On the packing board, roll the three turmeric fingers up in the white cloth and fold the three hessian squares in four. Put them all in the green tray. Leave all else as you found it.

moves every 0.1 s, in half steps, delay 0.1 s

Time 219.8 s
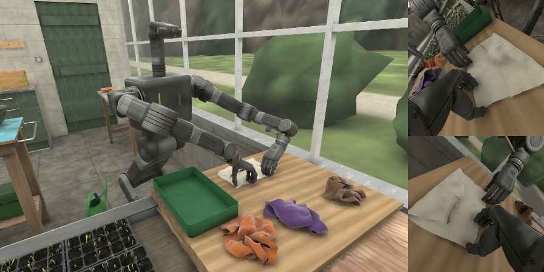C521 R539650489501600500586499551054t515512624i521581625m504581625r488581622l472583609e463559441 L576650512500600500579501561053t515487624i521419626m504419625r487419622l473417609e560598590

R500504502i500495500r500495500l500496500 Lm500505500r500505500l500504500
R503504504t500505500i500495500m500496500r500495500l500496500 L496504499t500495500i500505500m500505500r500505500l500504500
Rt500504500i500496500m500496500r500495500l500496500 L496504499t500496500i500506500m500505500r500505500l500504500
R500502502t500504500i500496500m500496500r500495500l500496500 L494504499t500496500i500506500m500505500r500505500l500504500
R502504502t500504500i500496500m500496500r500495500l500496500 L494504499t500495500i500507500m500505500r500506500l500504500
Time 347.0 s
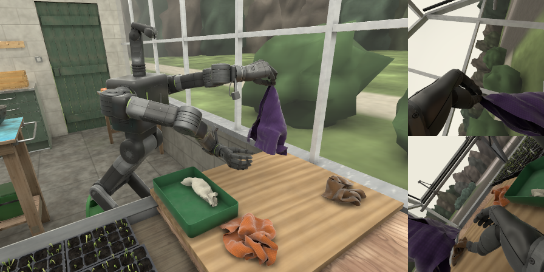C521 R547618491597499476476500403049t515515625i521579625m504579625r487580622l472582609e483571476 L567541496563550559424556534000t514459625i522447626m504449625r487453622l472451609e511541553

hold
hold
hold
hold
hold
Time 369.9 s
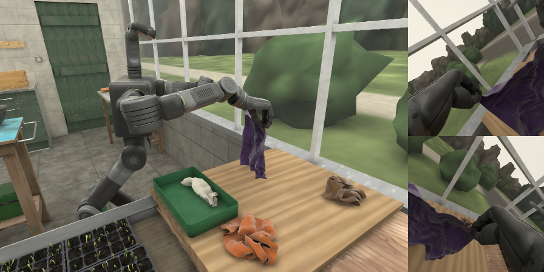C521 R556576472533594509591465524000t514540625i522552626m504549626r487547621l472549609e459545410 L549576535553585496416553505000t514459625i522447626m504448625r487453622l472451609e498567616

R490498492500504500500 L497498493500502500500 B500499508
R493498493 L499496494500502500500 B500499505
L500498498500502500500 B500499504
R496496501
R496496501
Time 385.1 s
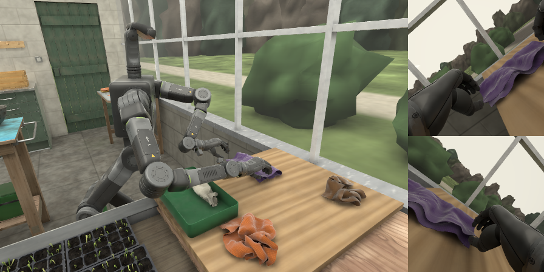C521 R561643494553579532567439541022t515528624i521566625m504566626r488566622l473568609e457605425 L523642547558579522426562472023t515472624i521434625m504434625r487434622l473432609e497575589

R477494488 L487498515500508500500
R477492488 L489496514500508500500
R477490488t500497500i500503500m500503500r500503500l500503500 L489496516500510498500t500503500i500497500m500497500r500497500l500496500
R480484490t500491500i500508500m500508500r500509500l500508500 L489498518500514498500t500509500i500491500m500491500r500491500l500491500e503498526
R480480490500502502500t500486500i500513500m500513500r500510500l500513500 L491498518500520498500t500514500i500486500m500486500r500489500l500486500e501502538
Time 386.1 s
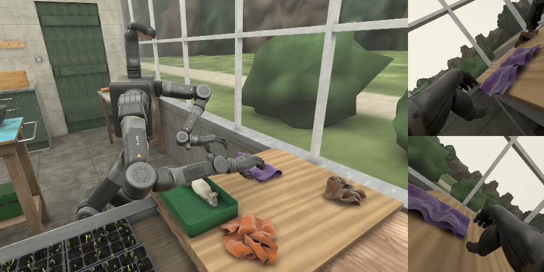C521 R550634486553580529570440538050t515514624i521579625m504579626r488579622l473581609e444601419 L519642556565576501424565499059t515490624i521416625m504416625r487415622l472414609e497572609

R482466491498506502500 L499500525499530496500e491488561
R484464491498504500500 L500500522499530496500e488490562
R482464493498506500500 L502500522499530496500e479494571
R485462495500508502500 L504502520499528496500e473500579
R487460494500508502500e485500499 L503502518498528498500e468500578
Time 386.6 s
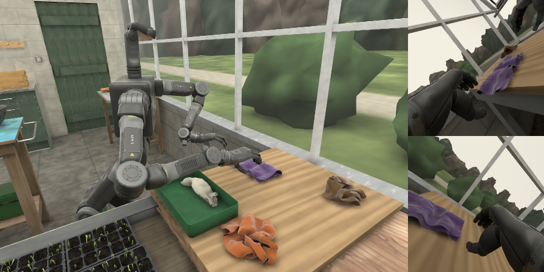C521 R546625483553581525573441534050t515514624i521579625m504579626r488580622l473581609e440599416 L519642561565574482429568520060t515491624i521416625m504416625r487415622l472413609e492570627

R487460494498508500500e484508503 L505502515498530498500e467496572
R487458496498508500500e488506502 L509500515498530498500e468492563
R489456496500508500500 L509502515498530498500e470490553
R489458496500510500500 L509502513498530498500e472490546
R489458498500510502500 L509504513498530498500e475490540
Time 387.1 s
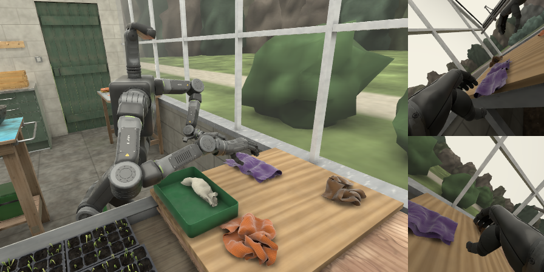C521 R542614481555581520576442528050t515514624i521579625m504579626r488580622l473581609e437599416 L521643564559572464438569538060t515491624i521416625m504416625r487415622l472413609e484568643

R489458498500508502500 L511504514500530498500e474494536
R491456496498508500500 L511502514500528498500e476496531
R489458496498510500500 L509504515498530498500e477500527
R489458496500508500500 L509504513498530498500e480502522
R489458496500508500500 L511504512498528498500e487502515
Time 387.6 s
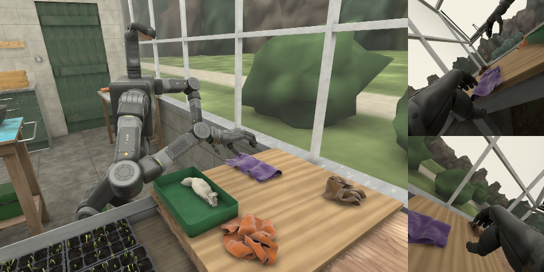C521 R540602480556582516579442522050t515514624i521579625m504579626r488580622l473581609e438597415 L524644566547571448453570553060t515491624i521416625m504416625r487415622l472413609e478567651

R491468498 L508504509500522498500e493502507
R496478499500504500500 L505502505500514500500e496502503
L501500504500508500500
R498496500500502500500
hold
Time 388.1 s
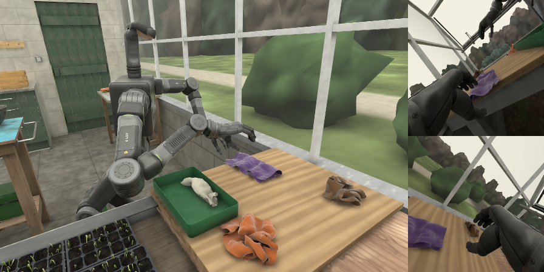C521 R538598479556582514580442519050t515514624i521579625m504579626r488580622l473581609e439596414 L524645568541571443460571558060t515491624i521416625m504416625r487415622l472413609e477568652

hold
L507504493493498497500
L515510485488498492500e500542490
R500498502 L524518475481496487500e499568482
L531524470477496484500e499580472
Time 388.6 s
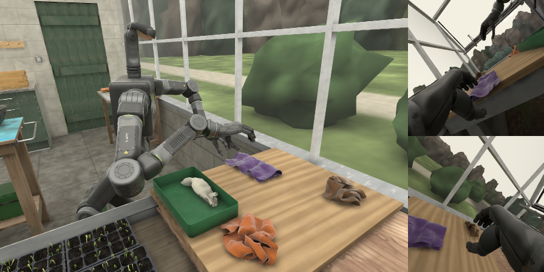C521 R538598479556582514580442519050t515514624i521579625m504579626r488580622l473581609e439596414 L528647564546564438463577552060t515491624i521416625m504416625r487415622l472413609e477576650

L530526468477496484500e502578459
L528520468481496487500e521552443
L524508469488496492500e527522448
L521500470
L517498472
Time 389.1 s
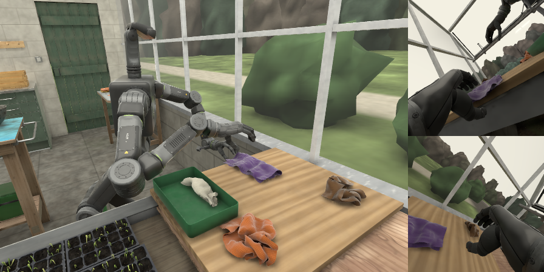C521 R539598479556582514580442519050t515514624i521579625m504579626r488580622l473581609e439596414 L536651555553549431469587539060t515491624i521416625m504416625r487415622l472413609e481588638

L515496473
L515492475
L514490477e501508494
L509486486e498504502
L503484495
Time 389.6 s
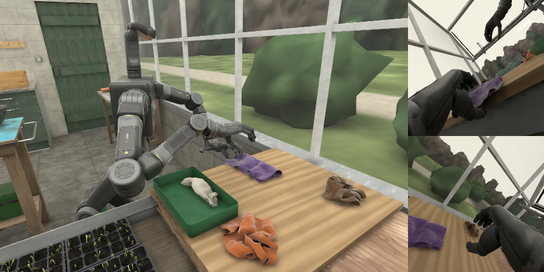C521 R538598479556582514580443519050t515514624i521579625m504579626r488580622l473581609e439596414 L540650548553550431469587539060t515491624i521416625m504416625r487415622l472413609e483589635

L500478500
L498480500
L500484500
L500490502
hold
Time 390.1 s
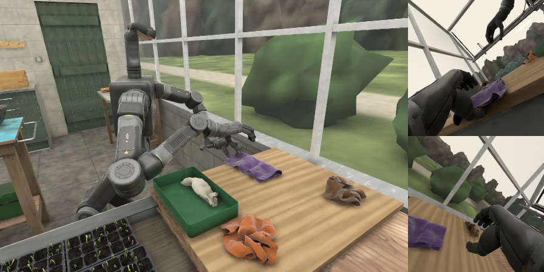C521 R538598479556582514580442519050t515514624i521579625m504579626r488580622l473581609e439596414 L540645548553550431469587539060t515491624i521416625m504416625r487415622l472413609e483587637

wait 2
L498500502t500494500i500505500m500505500r500505500l500505500
L496502503
L497504505t500495500i500505500m500505500r500505500l500504500
L497504505t500496500i500505500m500505500r500505500l500504500
L497502505t500496500i500505500m500505500r500505500l500504500
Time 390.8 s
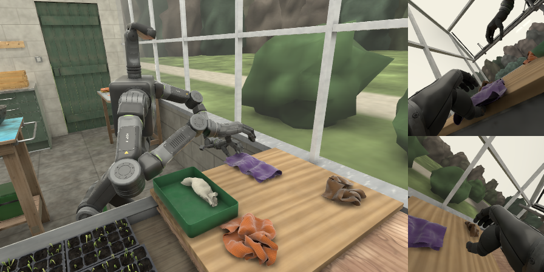C521 R538598479556582514580442519050t515514624i521579625m504579626r488580622l473581609e439596414 L540646549553550431469587539049t515485624i521421625m504421625r487421622l473418609e482587637

L497502505t500496500i500505500m500505500r500505500l500504500
L499504504t500496500i500505500m500505500r500505500l500504500
L499504504t500496500i500505500m500505500r500505500l500504500
L496502503t500496500i500504500m500505500r500505500l500504500
L497502505t500496500i500504500m500505500r500505500l500504500
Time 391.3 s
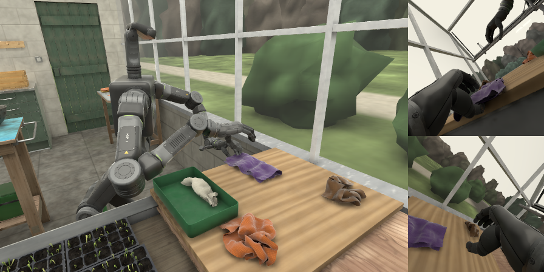C521 R538598479556582514580442519050t515514624i521579625m504579626r488580622l473581609e439596414 L539647549553550431469587539034t515479624i521430625m504430625r488429622l472425609e482588637

L497504505t500496500i500505500m500505500r500505500l500505500
L497504505t500496500m500505500r500505500l500505500
L496502503t500495500i500505500m500505500r500505500l500505500
L496502503t499495500i500505500m500505500r500505500l500505500
L497502505t499495500i500505500m500505500r500505500l500505500
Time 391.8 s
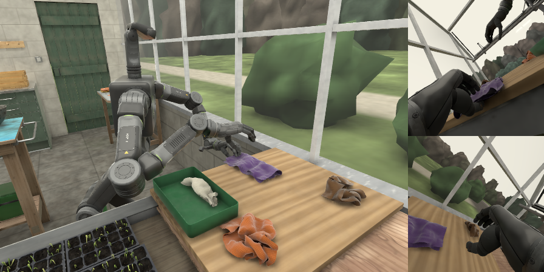C521 R538598479556582514580442519050t515514624i521579625m504579626r488580622l473581609e439596414 L539648550553550431469587539021t515473625i521436625m504437625r488437622l472433609e482589637

L497502505t500495500i500505500m500505500r500505500l500506500e493508503
L499502504t500495500i500505500m500505500r500505500l500506500e489512506
L499504504t500495500i500505500m500505500r500505500l500506500e491512506
L496504503t500495500i500505500m500505500r500505500l500506500
L496502503t500495500i500505500m500505500r500506500l501506500
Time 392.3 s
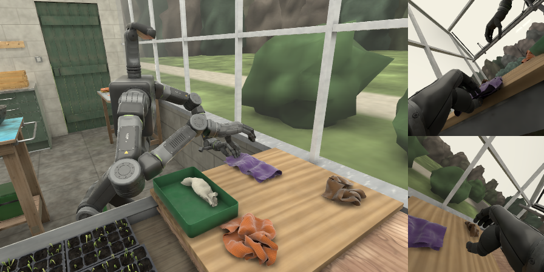C521 R538598479556582514580443519050t515514624i521579625m504579626r488580622l473581609e439596414 L538650551553550431469587539005t515465625i521444626m504445625r487445622l472442609e480591638

L499502504t500495500i500506500m500505500r500506500l501506500
L497504505t500494500i500506499m500506500r500506500l500506500e505496495
Lt500492499i500507498
Lt500492498i500505499m500503498
Lt501487496i499507498m500505497
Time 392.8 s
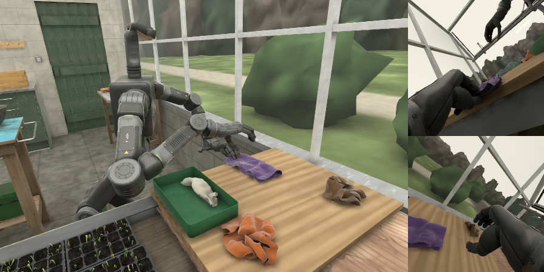C521 R538598479556582514580442519050t515514624i521579625m504579626r488580622l473581609e439596414 L538651551553550431469587539000t515464626i521448626m504449628r487453622l472450610e480590637

Lt501483494i499510496m500507496
Lt501482494
hold
hold
L497494505504500501500
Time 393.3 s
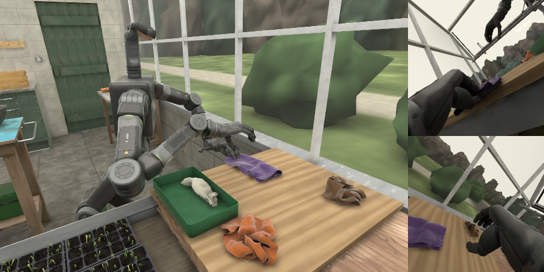C521 R538598479556582514580442519050t515514624i521579625m504579626r488580622l473581609e439596414 L538651551553550431469587539000t515462626i522448626m503449627r487453622l472451610e480591638

L496486509507500505500
L492478514510500508500
L489472518512498510500e487466539
L487470519514500509500e478472545
L489468518512500510500
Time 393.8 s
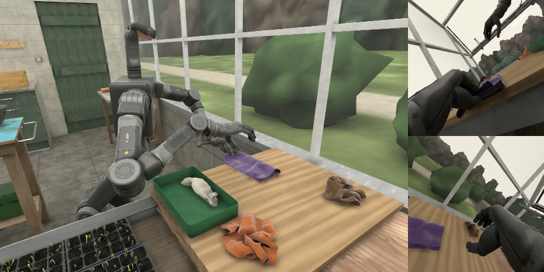C521 R538598479556582514580442519050t515514624i521579625m504579626r488580622l473581609e439596414 L535646555549560437463580547000t515462626i522448626m503449627r487453622l472451610e478583646

L489472516512500510500
L491474514514498511500
L492476514514498511500e483474528
L492476514514498511500e477482529
L491476514517498513500e481478526
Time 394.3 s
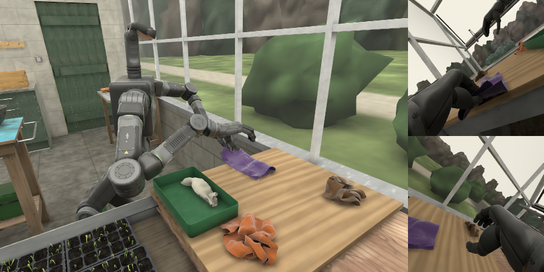C521 R538598479556582514580442519050t515514624i521579625m504579626r488580622l473581609e439596414 L533639559543573447454568556000t515462626i522448626m503449627r487453622l472451610e473576654

L491476514517500513500e491466518
L491474514515500513500e500452512
L491474514515498513500
L491476514517498513500
L491476514517498513500
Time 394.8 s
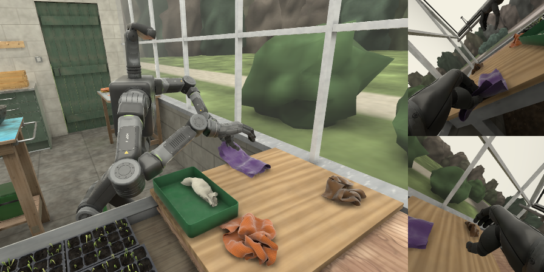C521 R538598479556582514580442519050t515514624i521579625m504579626r488580622l473581609e439596414 L530634563534585459446553565000t515462626i522448626m503449627r487453622l472451610e473562657

L491478514515498513500e512428489
L491478514515498513500e511430484
L491476516517498513500e510424480
Re500502500 L491476514517498513500e508428478
L492484512512498512500
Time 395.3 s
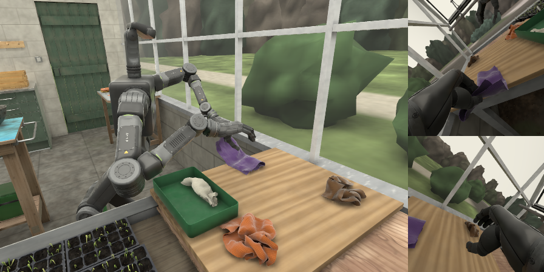C521 R538598479556582514580443519050t515514624i521579625m504579626r488580622l473581609e439596414 L527628567523594473439535571000t515462626i522448626m503449627r487453622l472451610e476542653

L497486507507500507500
L499494504505500503500
L498498502
hold
hold
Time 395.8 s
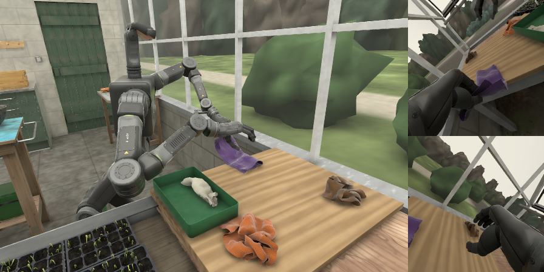C521 R538598479556582514580442519050t515514624i521579625m504579626r488580622l473581609e439596415 L526627568520595477437531572000t515462626i522448626m503449627r487453622l472451610e477537650

hold
L497494505502500502500
L494488511505500505500
L491482516508500509500
L489480518512498510500e491454487
L493478516512498510500e491460487
